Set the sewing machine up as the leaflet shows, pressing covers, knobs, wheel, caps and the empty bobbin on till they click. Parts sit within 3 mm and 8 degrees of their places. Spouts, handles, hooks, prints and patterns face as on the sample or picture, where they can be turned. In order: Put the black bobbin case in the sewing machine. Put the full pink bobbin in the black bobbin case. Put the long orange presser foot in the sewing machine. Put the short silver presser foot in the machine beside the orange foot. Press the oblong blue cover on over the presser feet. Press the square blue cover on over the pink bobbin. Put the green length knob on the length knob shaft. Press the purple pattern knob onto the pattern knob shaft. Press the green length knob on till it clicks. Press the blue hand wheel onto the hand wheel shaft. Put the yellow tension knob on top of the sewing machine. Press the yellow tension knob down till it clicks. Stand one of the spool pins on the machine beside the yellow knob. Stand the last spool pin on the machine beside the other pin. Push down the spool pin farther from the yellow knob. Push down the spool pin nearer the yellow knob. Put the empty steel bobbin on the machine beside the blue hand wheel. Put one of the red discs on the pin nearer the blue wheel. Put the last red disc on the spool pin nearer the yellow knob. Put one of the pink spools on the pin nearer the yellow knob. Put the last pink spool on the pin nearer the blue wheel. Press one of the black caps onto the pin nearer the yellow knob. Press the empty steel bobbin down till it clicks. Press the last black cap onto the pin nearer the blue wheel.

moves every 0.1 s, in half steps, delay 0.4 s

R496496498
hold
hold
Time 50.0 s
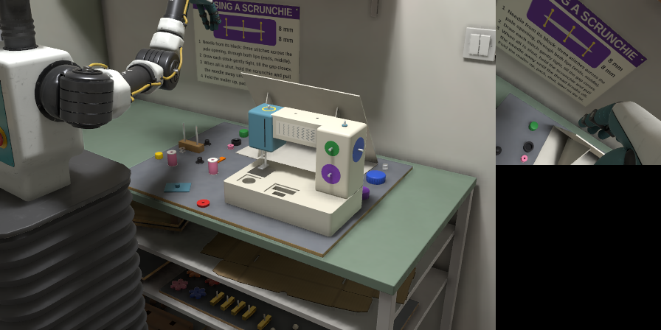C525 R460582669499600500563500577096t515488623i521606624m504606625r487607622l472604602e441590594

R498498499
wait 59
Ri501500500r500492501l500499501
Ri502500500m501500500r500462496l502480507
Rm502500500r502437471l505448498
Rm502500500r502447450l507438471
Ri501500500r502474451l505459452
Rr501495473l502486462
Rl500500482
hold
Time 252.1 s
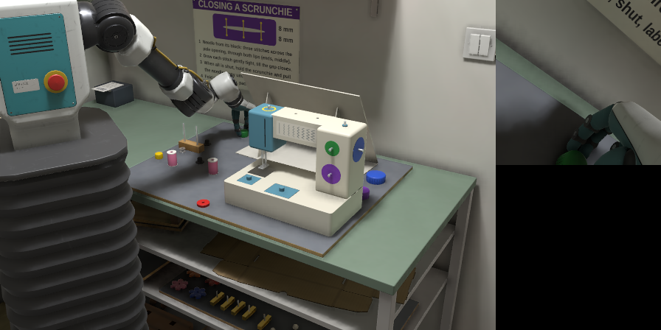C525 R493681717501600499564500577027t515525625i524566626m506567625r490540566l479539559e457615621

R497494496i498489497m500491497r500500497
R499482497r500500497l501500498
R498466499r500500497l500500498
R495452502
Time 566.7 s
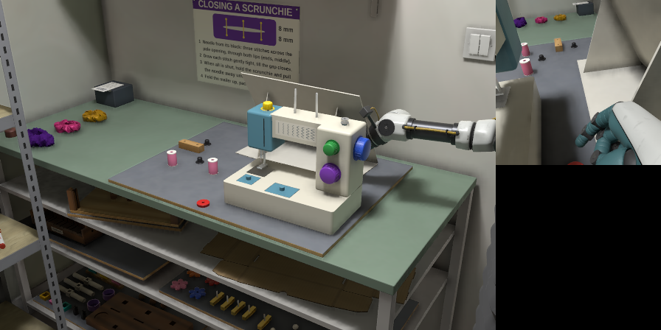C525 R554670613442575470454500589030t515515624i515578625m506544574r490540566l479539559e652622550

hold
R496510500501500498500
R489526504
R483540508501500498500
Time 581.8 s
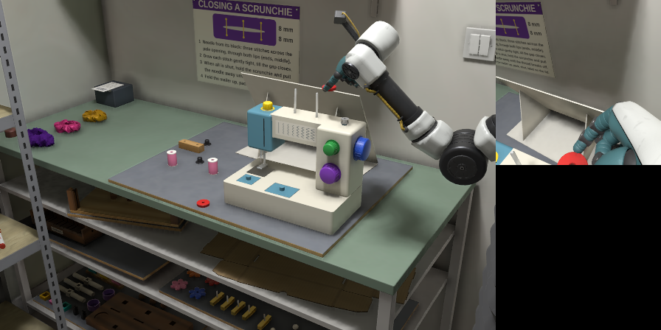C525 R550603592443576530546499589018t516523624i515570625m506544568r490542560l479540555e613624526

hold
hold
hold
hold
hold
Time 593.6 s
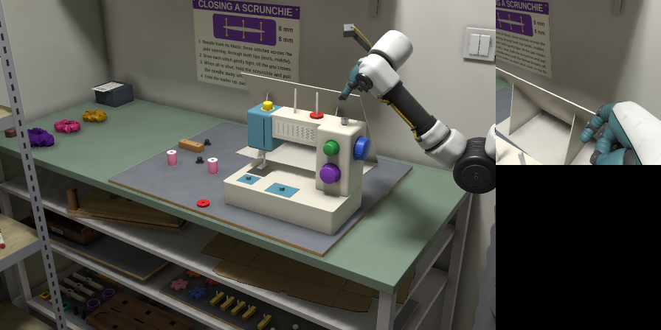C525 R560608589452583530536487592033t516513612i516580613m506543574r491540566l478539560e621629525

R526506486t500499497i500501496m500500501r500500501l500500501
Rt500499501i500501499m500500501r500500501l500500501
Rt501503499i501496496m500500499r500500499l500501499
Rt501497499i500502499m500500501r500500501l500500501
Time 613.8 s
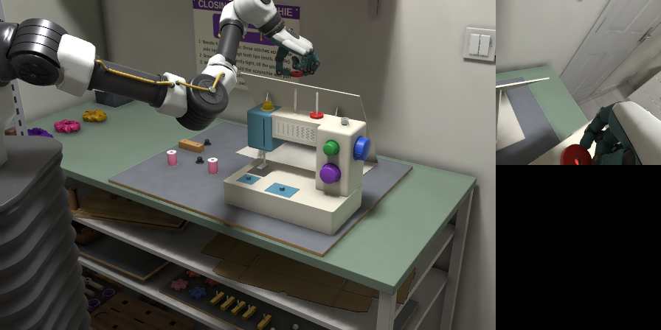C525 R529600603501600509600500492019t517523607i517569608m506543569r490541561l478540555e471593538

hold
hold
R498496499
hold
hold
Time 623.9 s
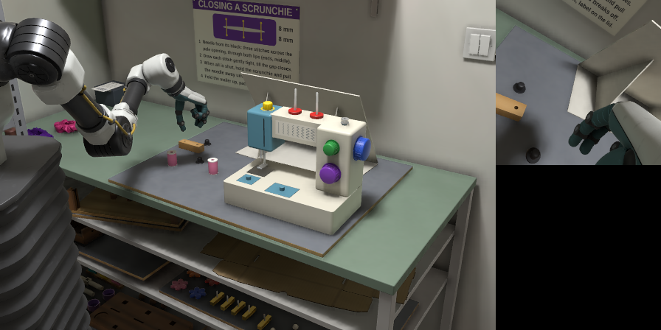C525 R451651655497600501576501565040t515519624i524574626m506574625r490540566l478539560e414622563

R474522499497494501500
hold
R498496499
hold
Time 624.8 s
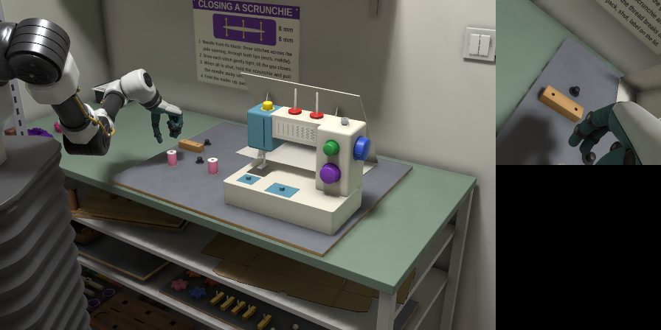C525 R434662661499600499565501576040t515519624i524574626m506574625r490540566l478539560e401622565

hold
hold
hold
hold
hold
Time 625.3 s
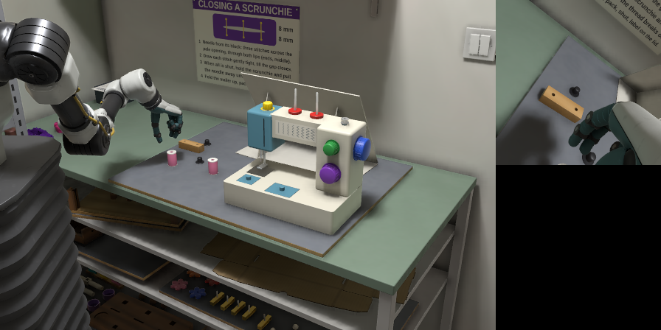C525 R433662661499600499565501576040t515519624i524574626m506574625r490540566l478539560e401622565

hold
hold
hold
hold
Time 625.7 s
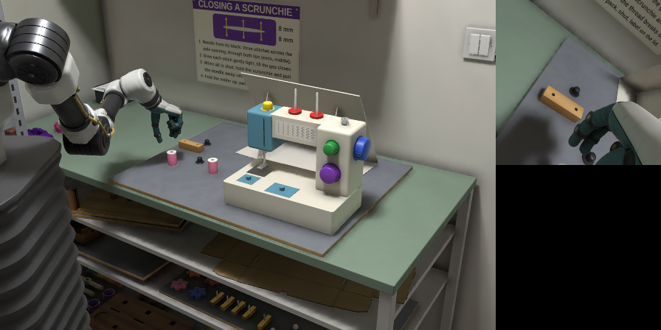C525 R433662661499600499565501576040t515519624i524574626m506574625r490540566l478539560e401622565

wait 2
R503512495
R508526493503500499500
R513542491
R513544491
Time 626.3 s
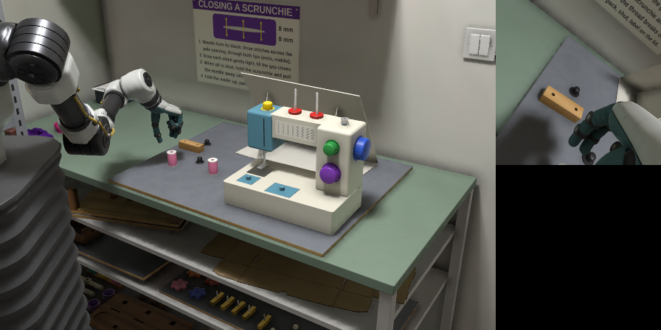C525 R433662661499600499565501576040t515519624i524574626m506574625r490540566l478539560e401622565

R509540491
R503532495
R499524497
R498520499
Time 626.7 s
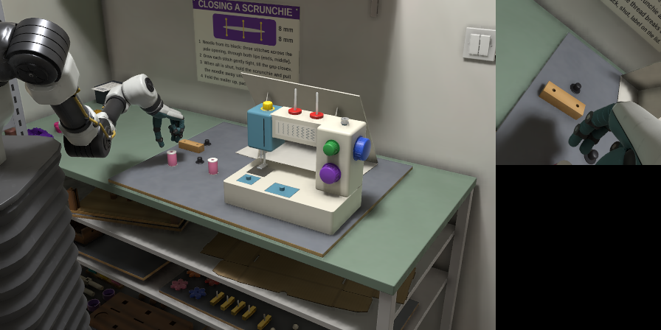C525 R435667661500600500565500576040t515519624i524574626m506574625r490540566l478539560e402623563

R498512499
hold
hold
Rt500505500i500493499m500495500
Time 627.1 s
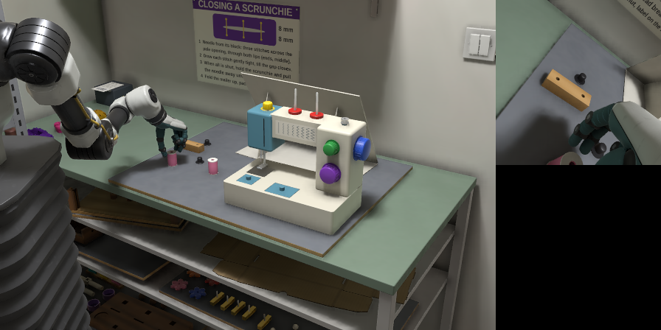C525 R436674660500600500565500576040t515519624i524574626m506574625r490540566l478539560e403623562

hold
Rt500505500i500494500m500495500
Rt500504500i500496500m500495500
Rt500504500i500496500m500495500
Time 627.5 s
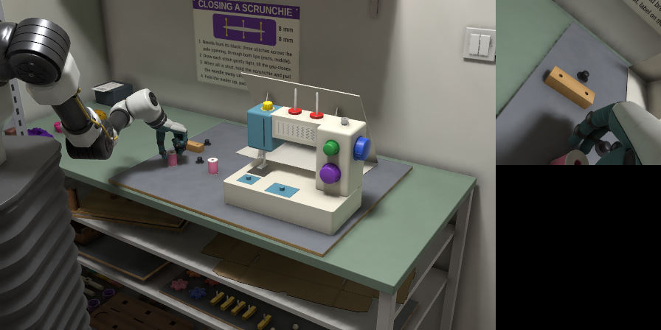C525 R436676660500600500565500576039t515519624i524574626m506574625r490540566l478539560e403623563

Rt500504500i500495500m500495500
Rt500500499i499495500m500495500
Rt500504499i499499499m500499499
Rt501510498i499498499m500498499r500501498l501500498
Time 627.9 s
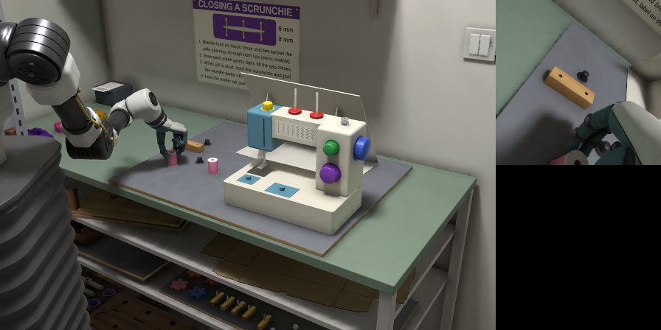C525 R436676660500600500565500576027t515525624i524567625m506568625r490540566l478539560e403623563

Rt501517496i499496498m500496498r500500497
R497494496i499494498r500500497l501500497
R497482496i499492498m500493497r500500497
R496468498r500500497l501500497
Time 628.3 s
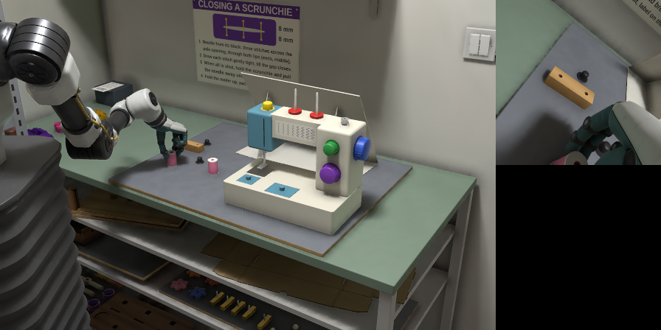C525 R436676660500600500565500576023t515525624i524563626m506564625r490540566l478539560e403623563

R495452502r500500497
R491446505r500500497l500500498
R488442507r500500497l500500498
R485448508
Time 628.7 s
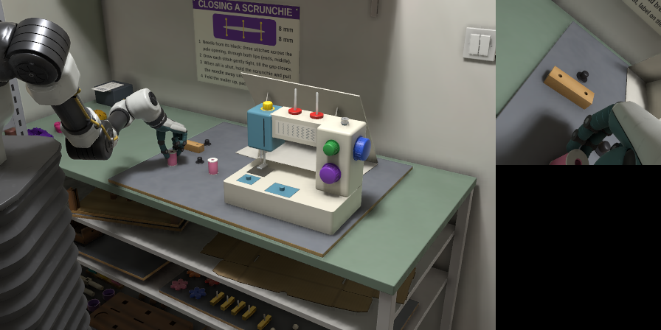C525 R436675660500600500565500576021t515528624i524564625m506565625r490540563l479539557e403624562

R489464506r500501498l500501498
hold
hold
Rr499501499l500501499
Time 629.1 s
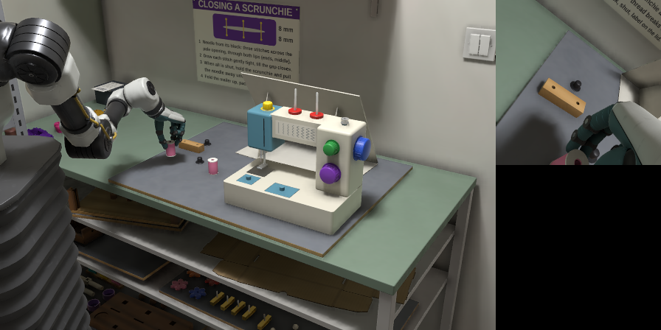C525 R435666661500600500565500576021t515528624i524564625m507564625r490540560l479539554e402623563

hold
hold
Rr500501499l500501499
hold
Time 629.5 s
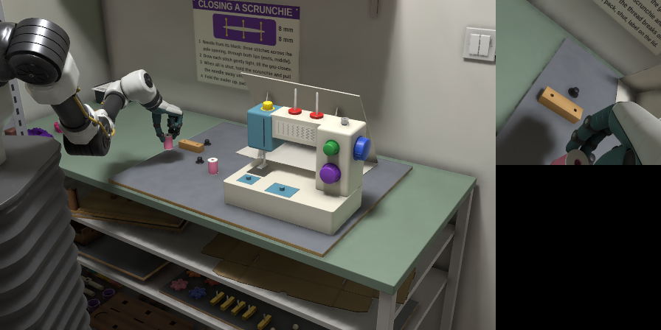C525 R434662661500600500565500576021t515528624i524564625m507564625r491541558l479540552e401622564

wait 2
R517486497500504500500
R540474494502508501500
R569456488502514501500
R587446483502516501500
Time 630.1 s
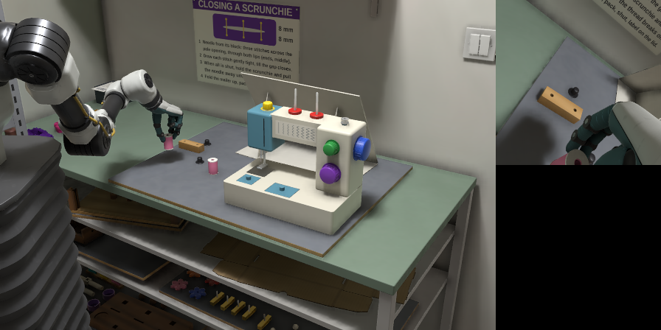C525 R434662661500600500565500576021t515528624i524564625m507564625r490542556l478542551e401622564

R600436480502518501500
R601434479502518501500
R600430476502518501500
R597428472502518501500
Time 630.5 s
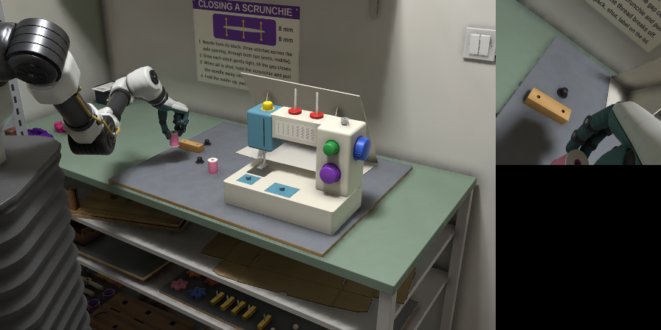C525 R441659661499600501569500573021t515528624i524564625m507564625r490542556l478542551e405621565

R597426468503518499500
R594426464503518499500
R593422462503518499500
R590422458502516501500
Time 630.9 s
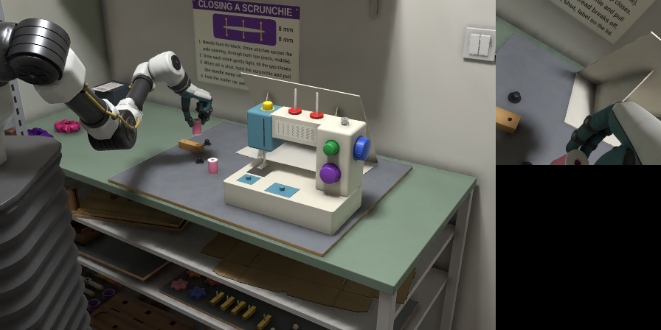C525 R460647657499600502577500564021t515528624i524564625m507564625r490542556l478542551e417618566

R587424455503516499500
R587422450503516499500
R583424446501516498500
R581422441501518498500
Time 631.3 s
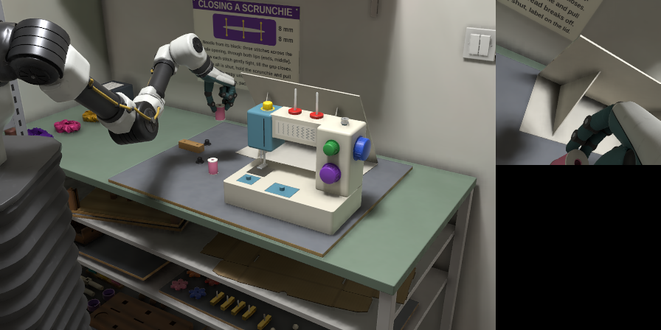C525 R479634651499600504584499555021t515528624i524564625m507564625r490542556l478542551e430614565

R578424437500518500500
R576424432500518500500
R571426427498516499500
R569428424498516499500
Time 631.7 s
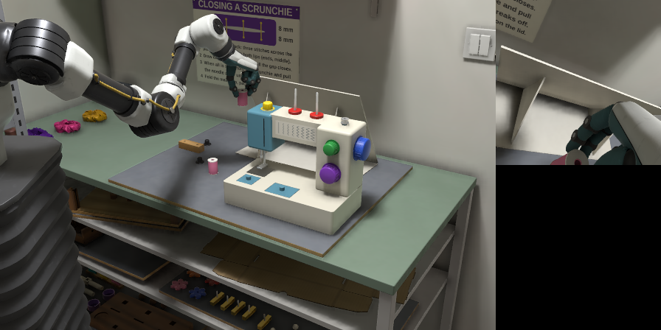C525 R496620642500600506589498546021t515528624i524564625m507564625r490542556l478542551e443608562

R566428420498516499500
R563432417497518501500
R559436413496518500500
R551442415495516502500
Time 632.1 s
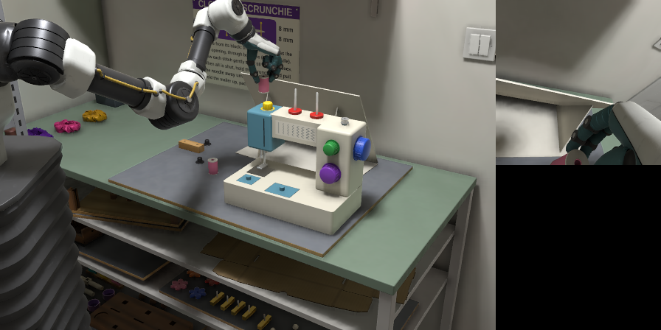C525 R511607630500600505594498535021t515528624i524564625m507564625r490542556l478542551e455601557

R541452426493514501500
R528466445495510502500
R512480470
R501490487498502499500
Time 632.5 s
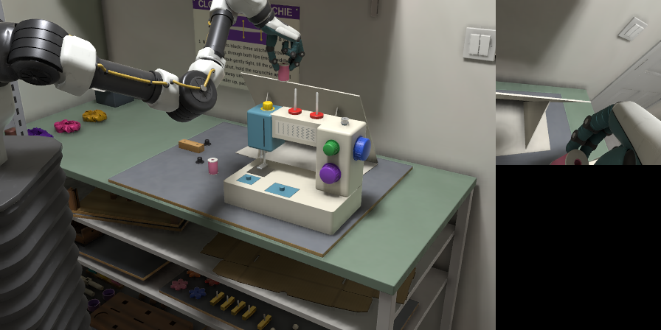C525 R523595615500600504597499524021t515528624i524564625m507564625r490542556l478542551e465593550

hold
hold
hold
hold
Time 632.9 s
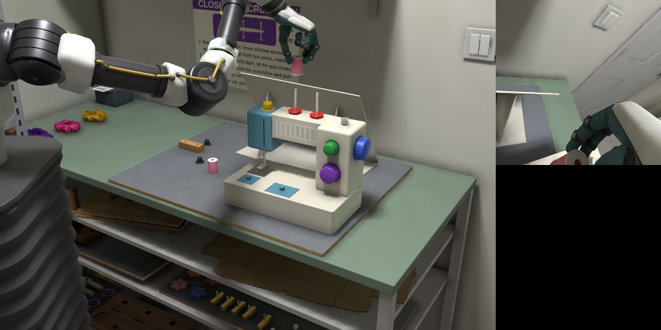C525 R530588603500600501598500518021t515528624i524564625m507564625r490542556l478542551e471588544

hold
hold
hold
hold
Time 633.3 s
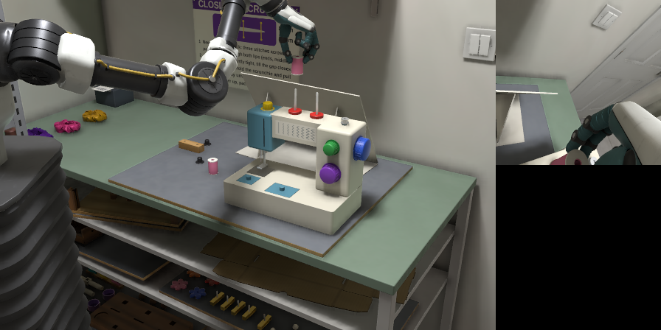C525 R530588603500600500598500517021t515528624i524564625m507564625r490542556l478542551e471588544

hold
hold
hold
R496510500
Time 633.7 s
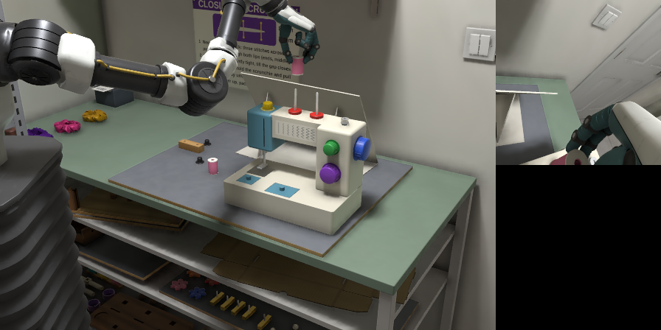C525 R530588603500600500598500517021t515528624i524564625m507564625r490542556l478542551e471588544

R494526504
R494540504503500499500
R494542504
R495534502
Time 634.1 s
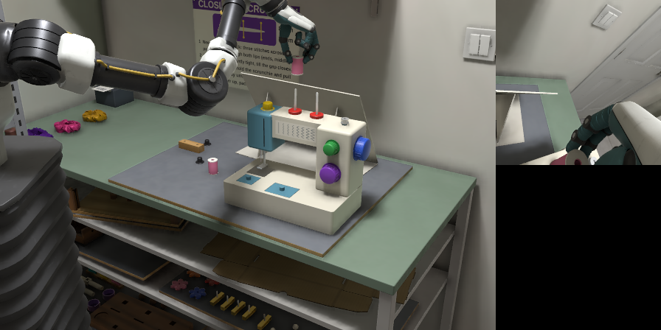C525 R530588603500600500598500517021t515528624i524564625m507564625r490542556l478542551e471588544

R495524502
R496514503
R496512500
R496506498
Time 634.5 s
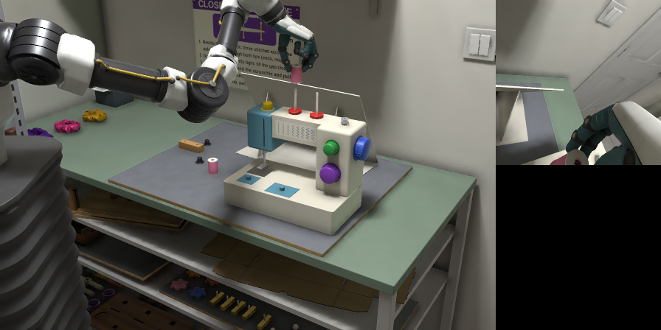C525 R529596604500600501598499517021t515528624i524564625m507564625r490542556l478542551e472591539

Rt502513497m499493498r500501499
hold
hold
R498496499
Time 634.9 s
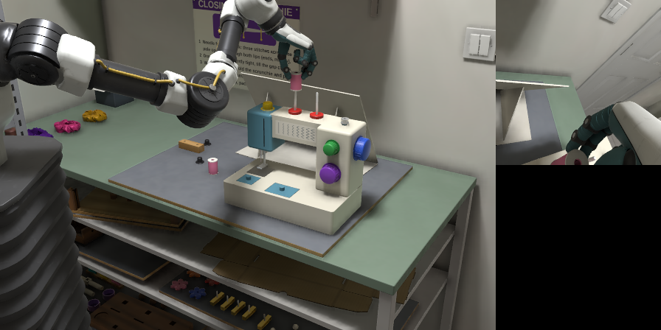C525 R529599605500600501598499517021t515528624i524564625m507564625r490542556l478542551e471592538

hold
hold
hold
R496516498
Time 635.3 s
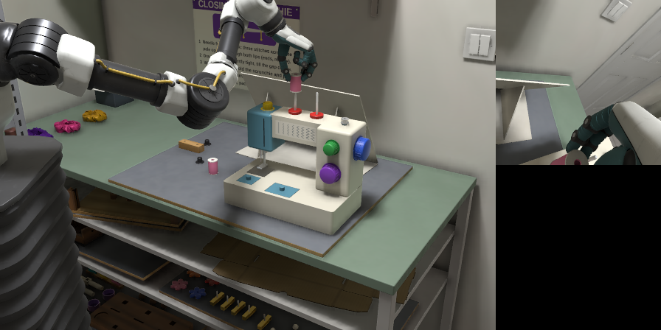C525 R529600605500600501598500517021t516528624i524564625m506564625r490543556l478542551e472592537

R496536498
R496552498
R496550498
R496542500
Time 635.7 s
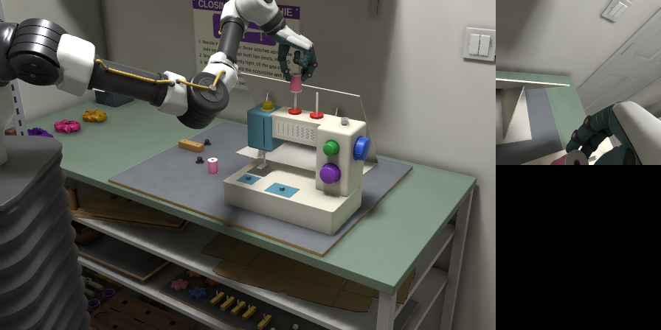C525 R529600605500600501598499517021t516528624i524564625m506564625r490543556l478542551e471592538

R496528500t500510497i499495498m500496498
R496514500t500504499i500498499m500498499
Rt500499500i500501500m500501500
R498498499t500497500i500503500m500503500
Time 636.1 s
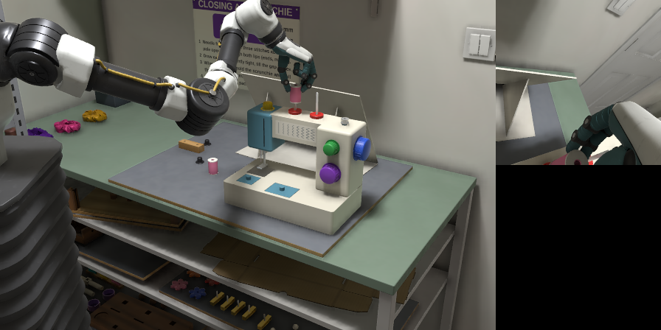C525 R529608605500600501598500517021t516528624i524564625m506564625r490543556l478542551e472595534

Rt500495500i500505500m500505500
Rt500492500i500509500m500509500r500498504l500498504
Rt500495500i500507500m500507500r500499503l500499503
Rt500498500m500504500r500498507l501498506
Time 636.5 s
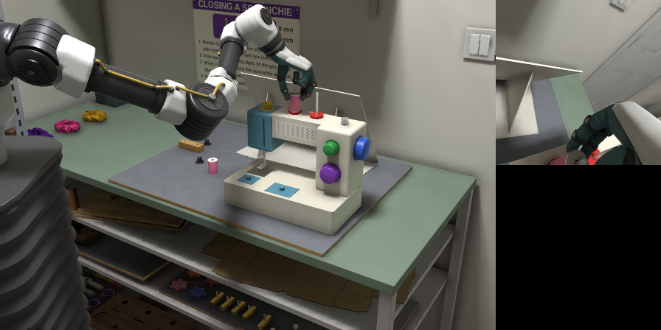C525 R528613605500600501598499517023t515527624i524564625m506565625r490543556l478542551e471597532

Rr500499504l500500503
Rl500500503
Rr500500502l500500502
Rr500500502
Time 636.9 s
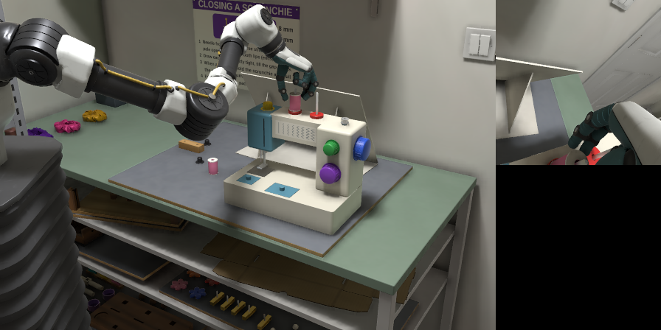C525 R529613605500600501598500517038t515520624i524573625m506573625r490541558l478541553e471597532

Rr500500502
Rr500500502l501500501
Rr500500502
hold
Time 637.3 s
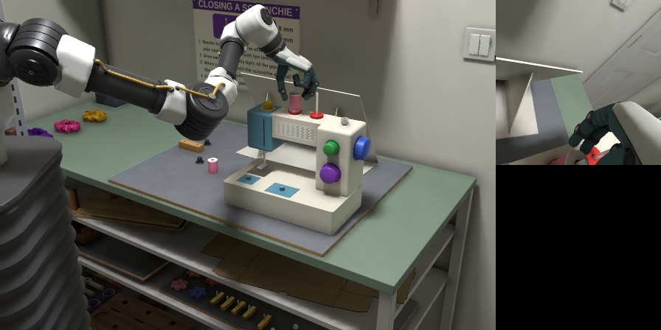C525 R529613605500600501598500517039t515520624i524574625m506574625r490540563l478540558e471597532

Rl500499501
hold
hold
hold
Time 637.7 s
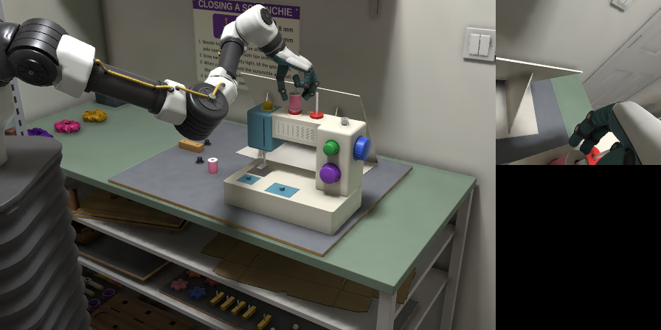C525 R529613605500600501598500517039t515520624i524574625m506574625r490540566l479540559e471597532

hold
hold
hold
hold
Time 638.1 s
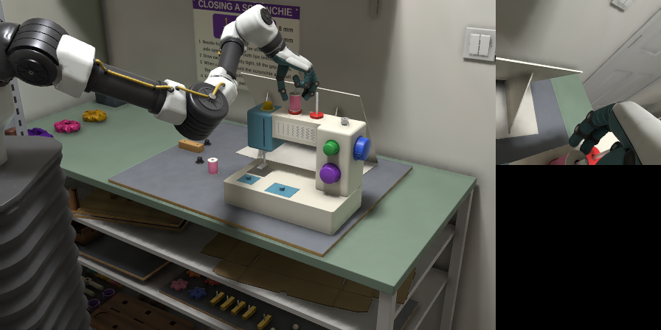C525 R529613605500600501598500517039t515520624i524574625m506574625r490540566l479539560e471597532

R496476498
R496456500t500499500i500501500
R490440507502500496500
R481442518504498495500
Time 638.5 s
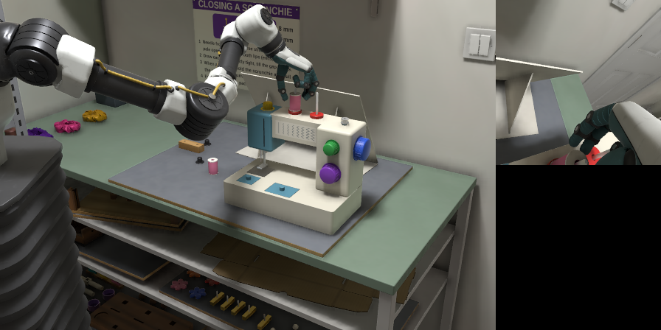C525 R529613605500600501598499517039t515520624i524574625m506574625r490540566l479539560e471597532

R456452541511494492500
R434468562513492491500
R414498575512492493500
R408522574511492496500
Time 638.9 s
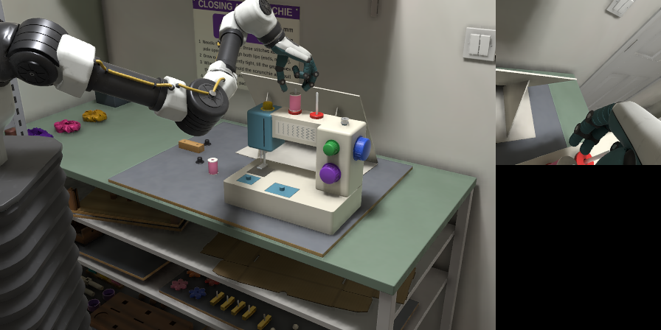C525 R528606606501600502598498517040t515519624i524574625m506574625r490540566l479539560e471595535

R406546569506492501500
R409560557503492504500
R413570550499494506500
R414578546499494506500
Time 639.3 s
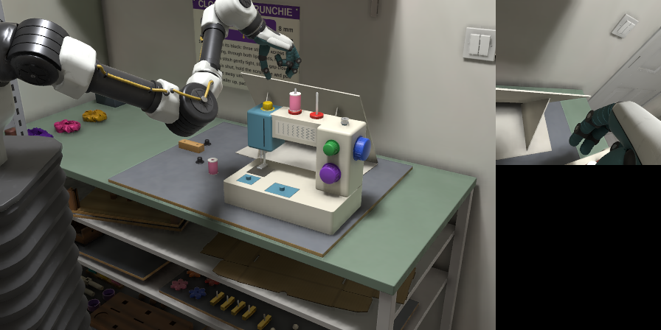C525 R516602618506599510597492522040t515519624i524575625m506574625r490540566l479539560e465600544

R419582541497496507500
R420588538495496506500
R422590534493496506500
R426594531494496504500
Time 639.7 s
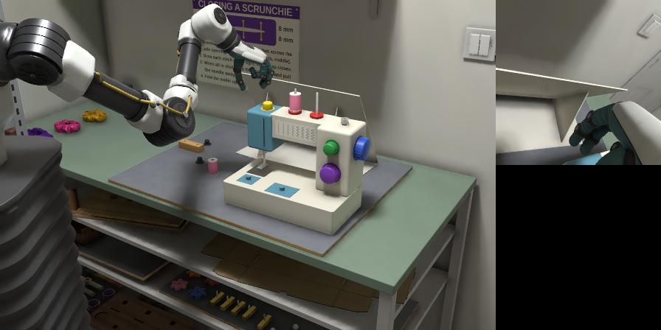C525 R499614629503599511596494526040t515519624i524575625m506574625r490540566l479539560e451610552

R429598529494496504500
R434600527493496501500
R442602524492496498500
R450600521493496497500
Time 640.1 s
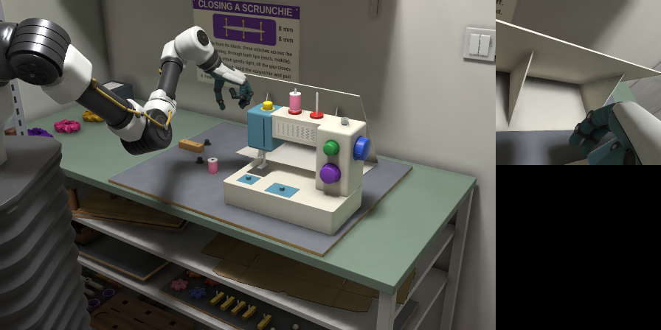C525 R485631637499600508596499529040t515519624i524575625m506574625r490540566l479539560e437617557

R465584513495496497500
R477562507497496496500
R490532502
R494512499
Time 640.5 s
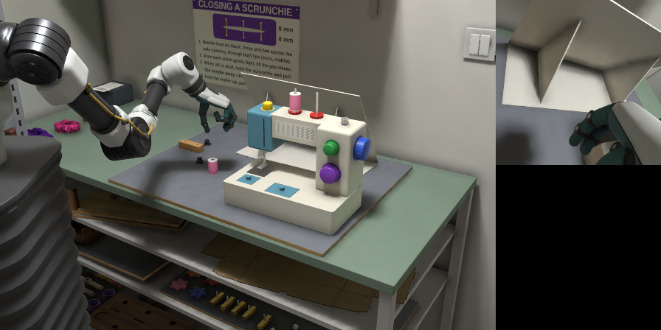C525 R473651642498600503595501531040t515519624i524575625m506574625r490540566l479539560e425622559

hold
hold
hold
hold
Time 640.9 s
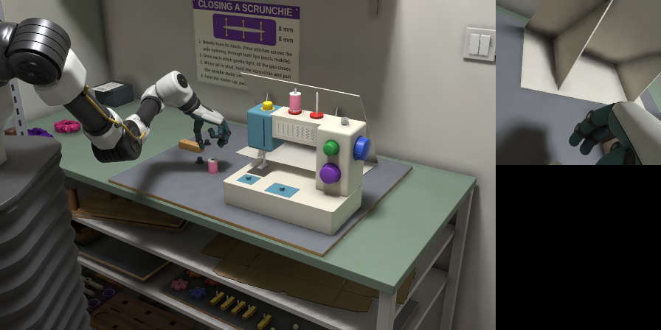C525 R469662643500600500594500533040t515519624i524575625m506574625r490540566l479539560e419624559

hold
hold
hold
hold
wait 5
